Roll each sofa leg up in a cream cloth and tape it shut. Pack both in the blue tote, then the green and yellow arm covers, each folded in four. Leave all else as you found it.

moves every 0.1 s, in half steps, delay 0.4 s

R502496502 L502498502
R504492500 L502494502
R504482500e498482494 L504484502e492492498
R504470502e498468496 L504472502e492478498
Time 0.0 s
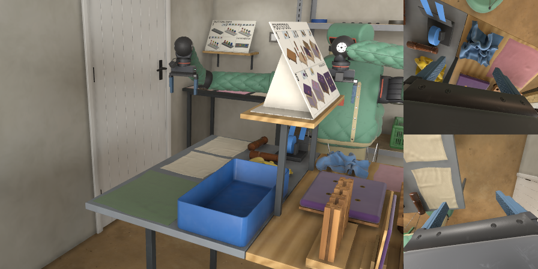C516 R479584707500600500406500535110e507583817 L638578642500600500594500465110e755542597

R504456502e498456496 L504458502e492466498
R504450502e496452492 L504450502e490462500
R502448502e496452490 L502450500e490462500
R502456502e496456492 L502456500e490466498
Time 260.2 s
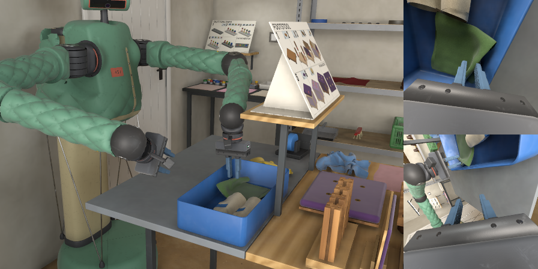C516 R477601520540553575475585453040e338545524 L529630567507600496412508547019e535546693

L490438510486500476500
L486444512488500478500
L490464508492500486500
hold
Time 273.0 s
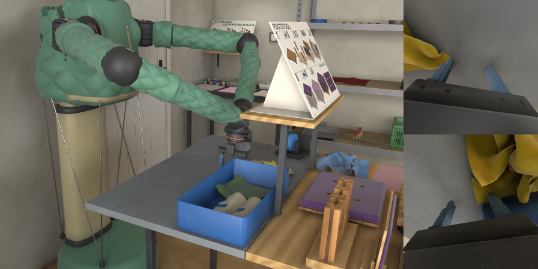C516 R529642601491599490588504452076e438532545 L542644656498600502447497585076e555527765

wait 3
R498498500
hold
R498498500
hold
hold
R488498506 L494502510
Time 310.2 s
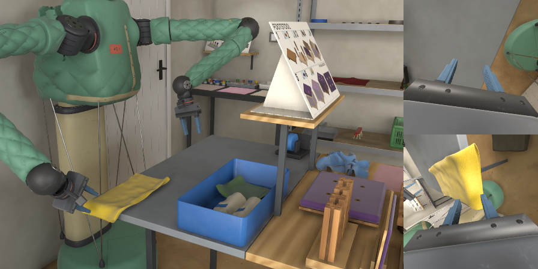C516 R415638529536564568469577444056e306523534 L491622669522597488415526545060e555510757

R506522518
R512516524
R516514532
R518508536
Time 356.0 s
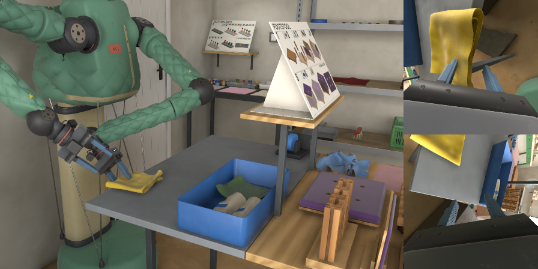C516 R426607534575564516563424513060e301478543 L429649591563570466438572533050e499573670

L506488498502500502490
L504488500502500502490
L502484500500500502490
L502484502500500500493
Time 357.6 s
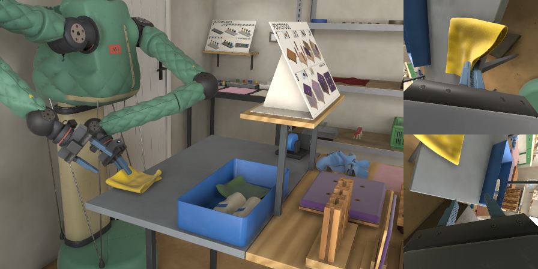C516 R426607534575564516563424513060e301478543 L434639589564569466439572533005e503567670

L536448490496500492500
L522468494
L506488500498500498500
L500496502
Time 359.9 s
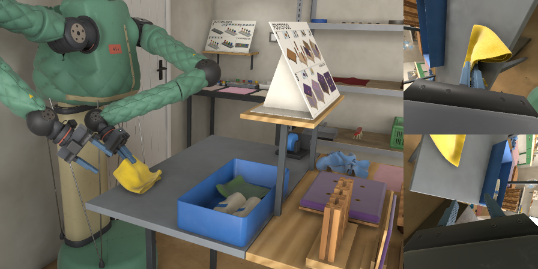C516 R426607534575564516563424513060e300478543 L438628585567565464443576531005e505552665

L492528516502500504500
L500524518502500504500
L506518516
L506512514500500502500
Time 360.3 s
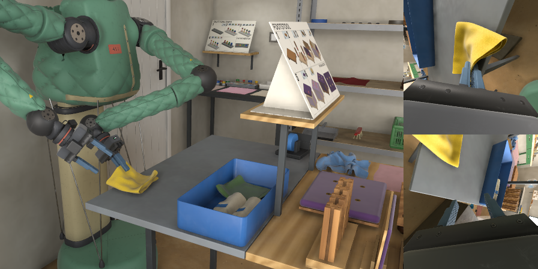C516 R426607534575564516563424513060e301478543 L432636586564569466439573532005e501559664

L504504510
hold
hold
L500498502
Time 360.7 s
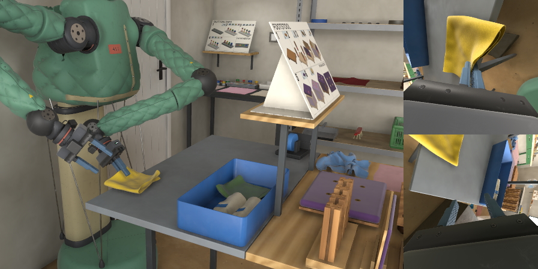C516 R426607534575564516563424513060e301478543 L432641589562571467438571533005e502562666

L500498502500500500513
L498500504
R500496506500498500503 L496502504500500500526
R500498512496494504500 L494502504
R502500518492492508507 L492500506
R504502524492488512500 L488500512
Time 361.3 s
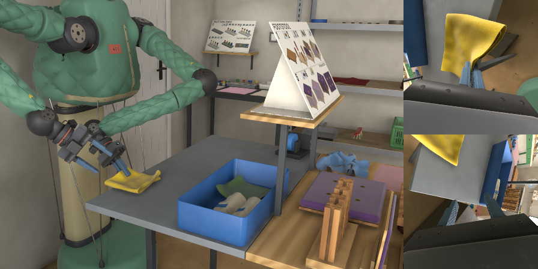C516 R426607534575564516563424513060e301478543 L432642590562571467437571533005e502563667

R504502528492486512500 L482500516
R506504530490484514500 L474496522
R504506532488482516506 L468492526
R504508534486482518500 L468486532
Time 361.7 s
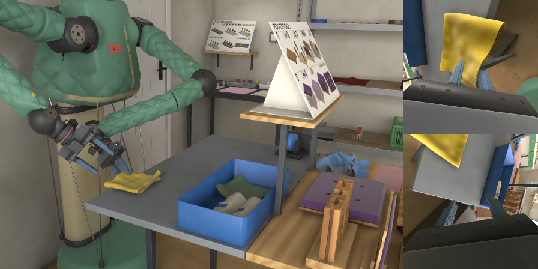C516 R426608536572567516565426518067e304475543 L431643590562571467437570533031e502563667

R506510534486482518503 L472478536e492512498
R506514536486478518500 L481466542
R504516536486478520503 L495456544
R504518534486478520500 L511446546e522446494
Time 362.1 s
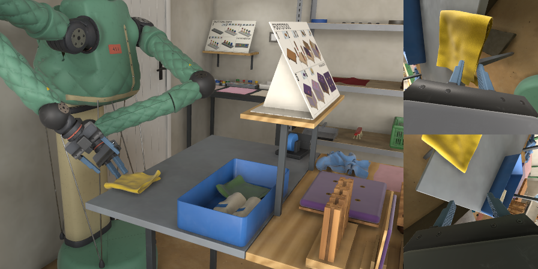C516 R427609542563576519569435531073e317466540 L426642594562571467437570533031e499565666

R502520534486478520504 L525440548e534426496
R500522532486478520500 L539438549e544410503
R500526532484478520503 L553438549e550406513
R500526526486480520500 L563442547e552398519
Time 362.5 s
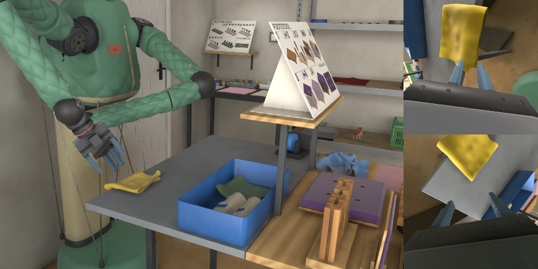C516 R429613549548585519571449548079e339456539 L422636602562571467437570533031e501565667

R500526524486478520504 L571446545e556390527
R498528522486478520500 L577452543
R496526520486482518503 L574460537e553422547
R498518514490486512500 L554472527e536442534
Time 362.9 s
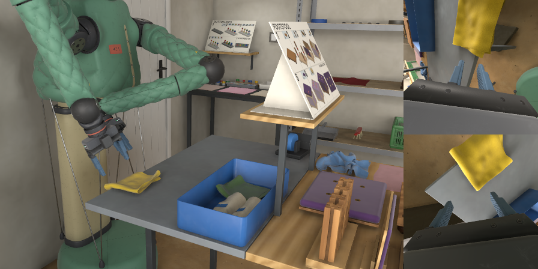C516 R429619555532593516568466565086e367449540 L431624612562571466437571533031e510547668

R496510510494490508500 L534482516e522466524
R496508504494494506500e540516505 L520490512
R498508504494494504500e522520496 L524488510
R498508506496494506503e514522494 L526490512
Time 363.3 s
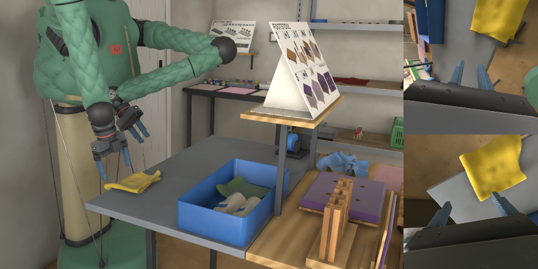C516 R429626560516598509561483577093e397447546 L447614621562571466437570533031e522526676

R498512508494490510500e526524496 L530488514
R496518512492488512504e536530496 L536490516
R498520512490486512500e538532496 L534490514
R496516508492488510500e534530496 L524494510
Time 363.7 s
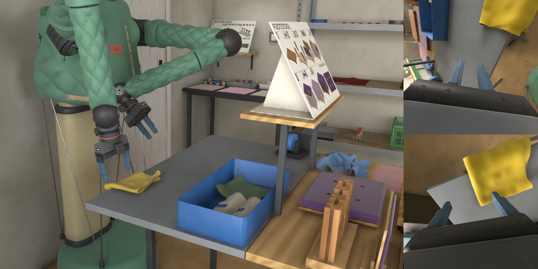C516 R429629561511599506557489582093e404449547 L453611624562571467437570533031e526521680

R494510506496492508500e532522500 L510496506
Re526512504
Re528506508
hold
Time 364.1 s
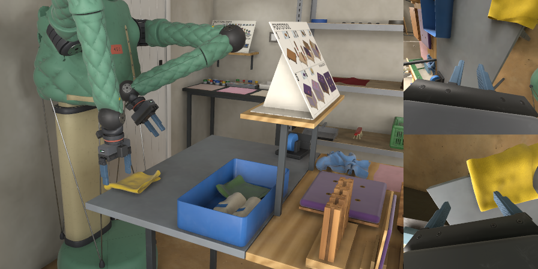C516 R429633562503600501550498587100e407454545 L460609627562571467437570533031e531517687

hold
hold
R500498502
L500498504
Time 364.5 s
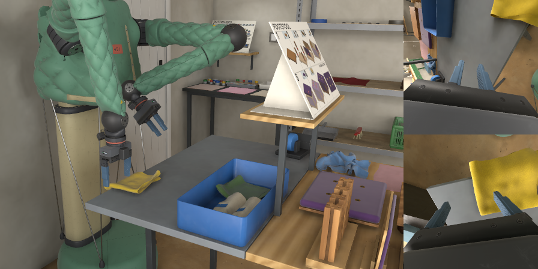C516 R428634563499600499547501588100e407456544 L462609627562571467437570533031e532516688

hold
hold
R498510504498500500500e504526490
R498524506e484546472
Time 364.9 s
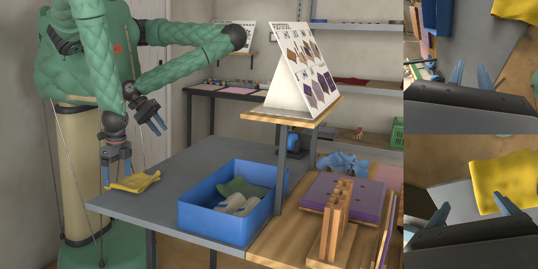C516 R428634563499600499547501588100e408456544 L462609627562571467437570533031e532516688

R496532504e478554466
R498528502e478552470
R498522502e484544478
R500514504e494532486
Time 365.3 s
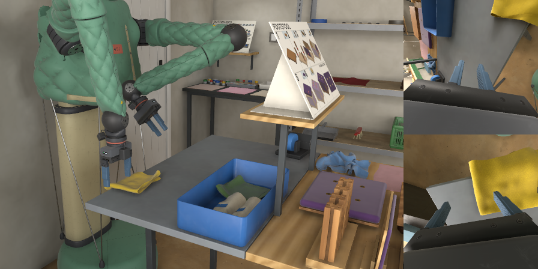C516 R428635563499600498547502588100e406457543 L462609627562571467437570533031e532516688

R500508504e494526488
R498504504e498520492
hold
hold
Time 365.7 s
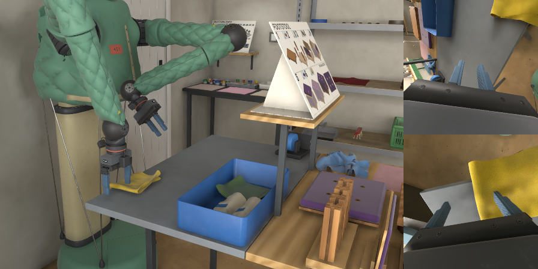C516 R428642563499600498547502588100e397468536 L462609627562571467437570533031e532516688

hold
Re532500508
Re548494515
Re562490521
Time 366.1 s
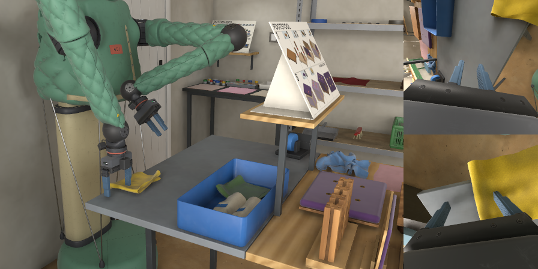C516 R428644563499600498547502588100e393471533 L462609627562571467437570533031e532516688

Re560490521
R498498498e546494517
R496498494e526500508
R494498484e510504502
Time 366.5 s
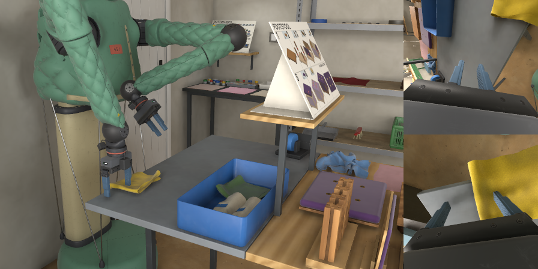C516 R428644563500600499547501588100e395470534 L462609627562571467437570533031e532516688

R494498472498502500500e506502500
R492498462
R489496456
R489498448
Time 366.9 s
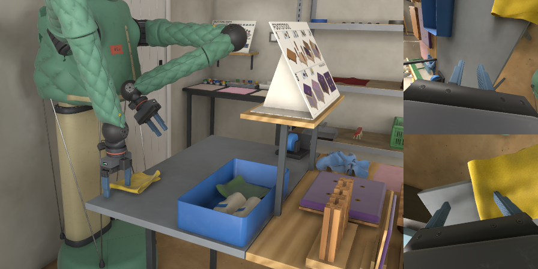C516 R428644562499600499547501588100e400468536 L462609627562571467437570533031e532516688

R487498446502500500500
R487500452504500498500
R489502458506500494500
R488504466510500492500e570510525
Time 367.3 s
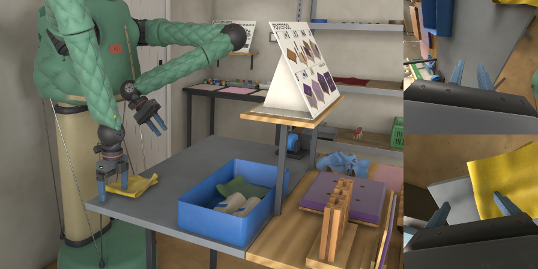C516 R426644552500600498548502588100e399466537 L462609627562571467437570533031e532516688

R488506466516500490500e556518515
R486508466524500488500e518530494
R484510462528500486500e480542474
R484512464530498484500e458550463
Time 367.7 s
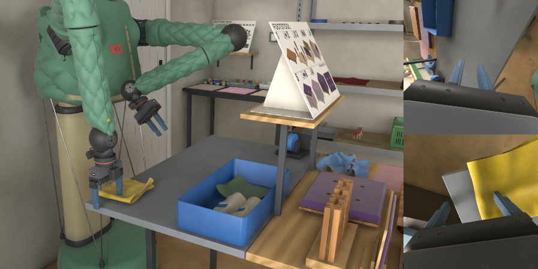C516 R424644542503600503548496588100e407463541 L462609627562571467437570533031e532516688

R484512470532500482500e445558459
R486512478532500482500e437564459
R490510482532500482493e429570459
R494508490530500482500e424574461
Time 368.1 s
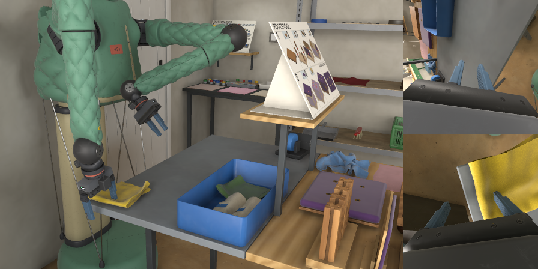C516 R422647534512597522546475585100e407467539 L462609627562571467437570533031e532516688

R496506494530500480485e432574467
R498504498532500480500
R498506502526500486500
R500500502512500492500
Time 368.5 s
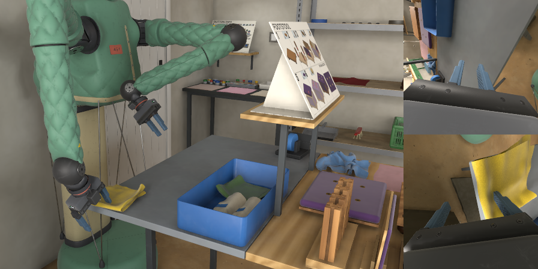C516 R420650529524586545541449576100e391477531 L462609627562571467437570533031e532516688

hold
hold
hold
R502492506500502500487
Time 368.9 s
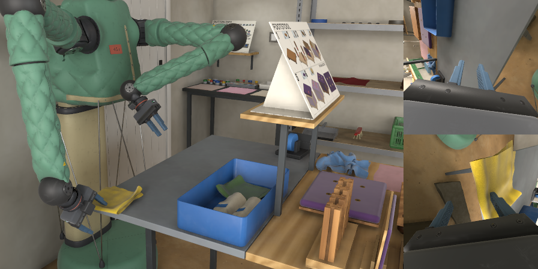C516 R419651528533571562533430563086e379490525 L462609627562571467437570533031e532516689

R504488510500500500472
R504486512
R502490510498500502482
R504490512
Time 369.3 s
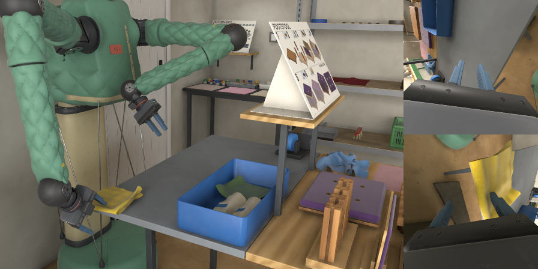C516 R419651528534571562533430563085e377490525 L462609627562571467437570533031e532516689

R502494510496500502486
R502488510
R502490508498500502487
R502484508
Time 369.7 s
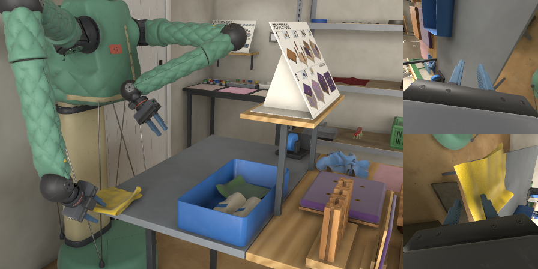C516 R421648530534570563533429562045e377488525 L462609627562571467437571533031e532516688

R500486508498500500490
R502482508
R502482506498500500495
R500482506498500502495
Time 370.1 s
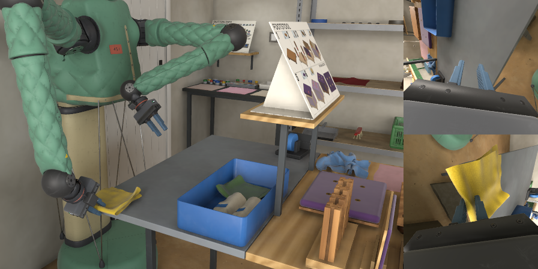C516 R421646532534570563533429562019e377485526 L462609627562571467437570533031e532516688

R500484506
hold
hold
hold
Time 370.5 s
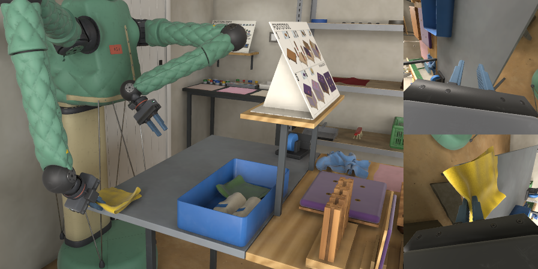C516 R422643532534571562533429563008e376482527 L462609627562571467437570533031e532516688

hold
R500484506 L508496506496502504500
R502470508e512490504 L518494510494504508503
R506454514e512478508 L526492514492506512500
R508444520e510466512 L528492514490506512504
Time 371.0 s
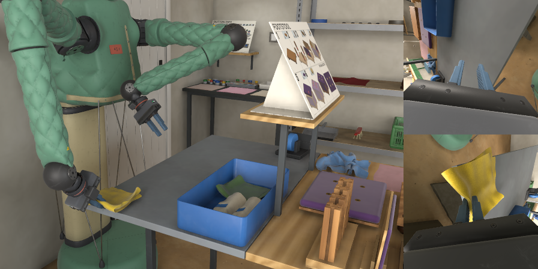C516 R422642533533571562533430563008e376481527 L462609627562571467437570533031e532516688

R512432522502502498500e506460514 L530492512490506514500
R516426524504504498500e502458516 L532492512490508516500
R522422528504508498500e496452518 L536492514488508516500
R528418530504512496500e492450520 L536492516486508516504
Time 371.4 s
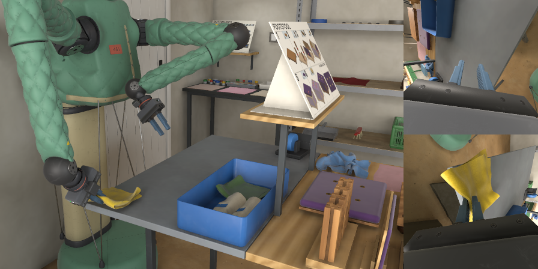C516 R422637534533571562533430563008e376476529 L465609628557573463435568532034e537515696

R532418532506518496500e484454520 L538490516486508518500
R534420534508522494500e474462518 L540490517488508520500
R540422537510526492500e462470516 L542490517486508520500
R546430539510530492500e452482509 L542490519486510520503
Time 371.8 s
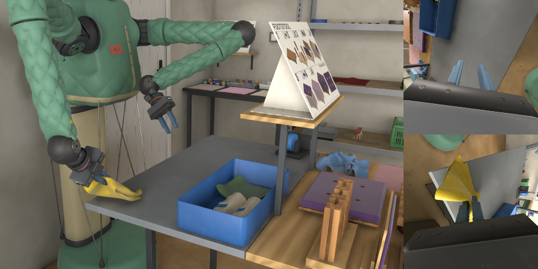C516 R426622539536570562535428561008e374463533 L473608631547575454429563531035e545513713

R551438541510532490500e444496503 L544488519486510520500
R555444543510534488500e440508497 L544486519484510520500
R561454547508536490500 L546488521484510522500e508538638
R565458549506534490500 L548486521484510522503e500566650
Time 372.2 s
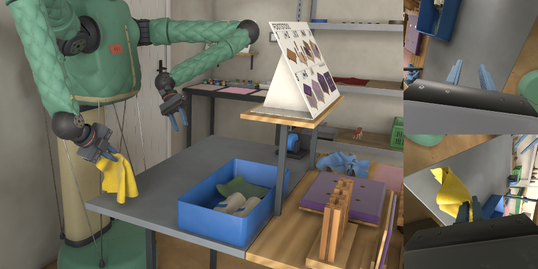C516 R434605546549565558541424550008e366451539 L482606634534576444422556529039e553512736

R567464551504534490500 L550486521484510522500e492570646
R563470547504534490500e406598469 L546486521484510522500e485544616
R546480533504524494500e428594471 L534490514488508516500e489522574
R528488518502516496500e454578479 L520492508492504510500e491512542
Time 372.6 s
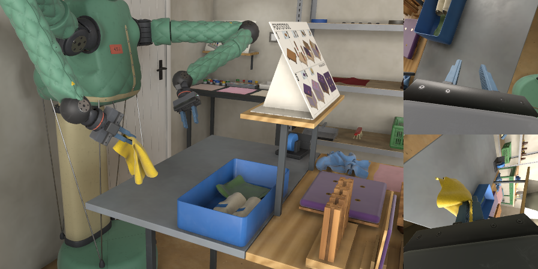C516 R446594555567557548546418534009e351450540 L491604638518573434417547529042e555515764

R520496510500512496500 L514496506494502508500e494512528
R518494514500510496500 L514494506494504506503e494512526
R514490514500510496500 L514494508494504506500
R512490516500510498500 L514494510494502506500
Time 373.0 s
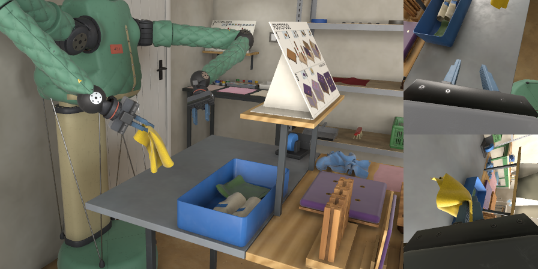C516 R460587564579552533548414520009e331466536 L501601642502567426412537531045e553525790

R510492520502510498500e446634499 L512494510496502506500
R510494520502510498500 L512494508496504506500
R514494516500510496500 L514494506494504506500
R516496516500510498500 L514496508496502506500
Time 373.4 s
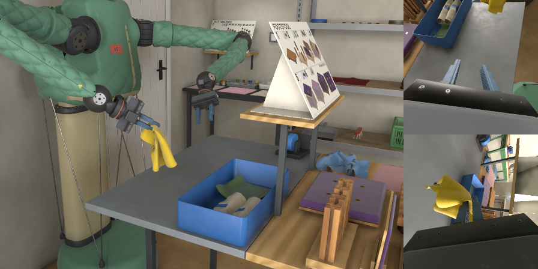C516 R464587566583549527547413516009e317486534 L504601643497564423411534531048e551528797

R518496518500510498500 L512496508496502506500
R516496516500510496500 L512494508496504506500
R514496514500510496500 L512494508496504506500
R518494514500512496500 L514492508494502508503
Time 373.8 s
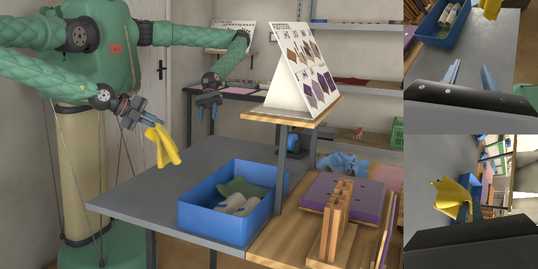C516 R467586569585548521546412512009e307510534 L507599644493560421410531532048e550526801

R534492522500520494500 L524490512490506512500
R548492531500530494500e540656507 L538488518488508518500
R556492531500534494500e560668511 L546484519486508520500
R556492527498534492500e572666519 L544484519486510520503
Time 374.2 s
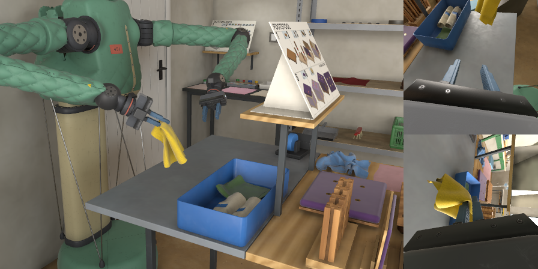C516 R472586572587546515545411508009e307522534 L510599645488558419410528533048e550523803

R554494525498534492500e580672531 L544484521486510520500
R550494521498536494500 L542484521486508518500
R546494519498534496500 L538486520488508518500
R544494515498532496500 L538486520488508518503
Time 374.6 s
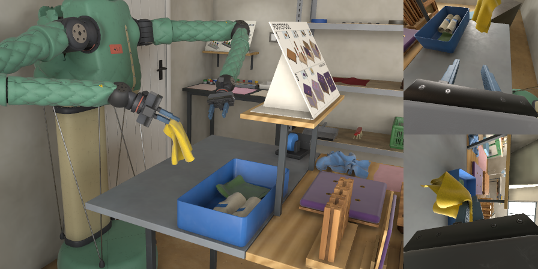C516 R482585576590543498543410499009e314549535 L517597648478548415409520535051e549511804

R538494510500528498500 L536486518488508516500
R532496506500522498500 L532488516490508514500e504510490
R524498502498516498500 L530486514490508514500e504516498
R520498500498514500500 L528488516490506514503e504526500
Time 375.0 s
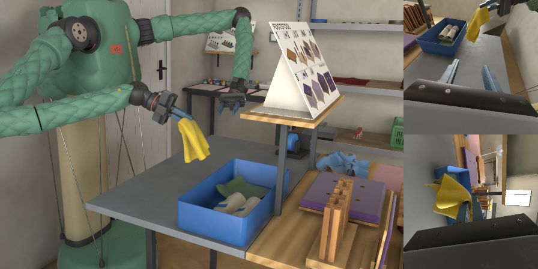C516 R493584580589539475537408490009e331582543 L527594652466535413409511540054e549495799

R512496500500510500500 L524490512492504512500e504522498
R508496500 L522492512492504510500
L512492506494504506500
hold
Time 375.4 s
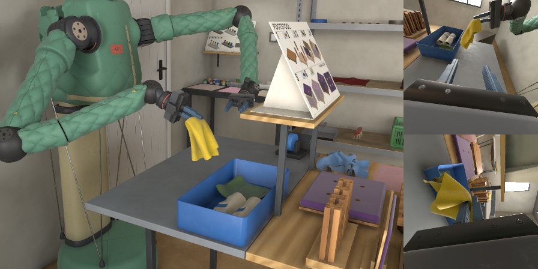C516 R501584581584537460533407484009e346598550 L535592655458524413411504545057e549494798

L498496500
hold
hold
hold
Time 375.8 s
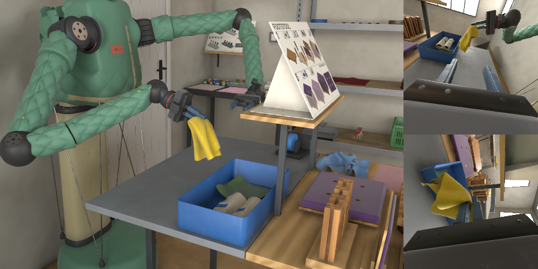C516 R503584581582537456533407483009e350602552 L540590658453516413412500547060e549497799

L496498500
R498498500
L496496500
hold
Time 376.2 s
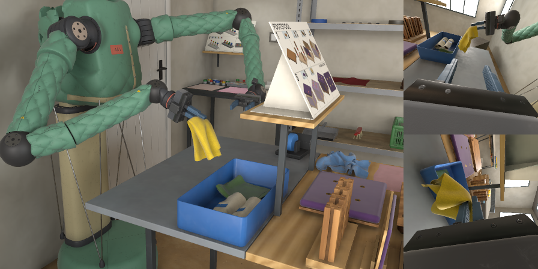C516 R503584581582537456533407483009e350602552 L540590658453515413412500547060e549497799

hold
hold
hold
hold
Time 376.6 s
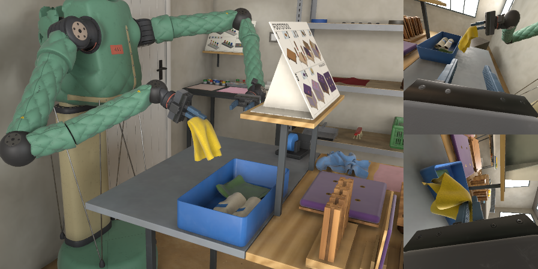C516 R503584581582537456533407483009e350602552 L539590657453515413412500547060e549497799

hold
hold
R508490492498500498500
R522482482498500496500
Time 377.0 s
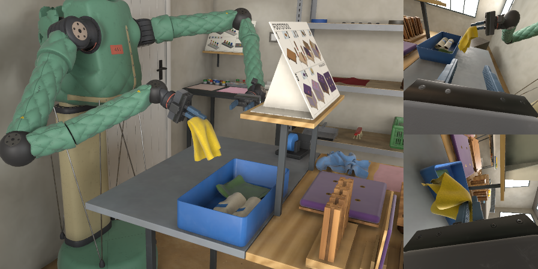C516 R503584581582537456533407483009e350602552 L539590657453515413412500547060e549497799

R536478474496500494500
R546480469496500492500
R556486463496500492500
R565492461496500492500
R569500459494500492500
